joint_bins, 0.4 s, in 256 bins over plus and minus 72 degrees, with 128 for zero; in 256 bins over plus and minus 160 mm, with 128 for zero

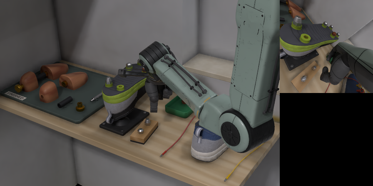R joints 22 -2 107 -26 -78 44, 482 -244 884, 0 0 -100, 39 -92 0, 14, tips 22 33 129, 23 80 130, 8 53 89, -14 49 80. Torso joints 754. Camera -183 850 1647, 48 -73 -49, -85 -53 -4

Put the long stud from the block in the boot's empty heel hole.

125 127 123 126 132 133 32 128 128 128 128 128 128 128 128 128 128 128 128 128
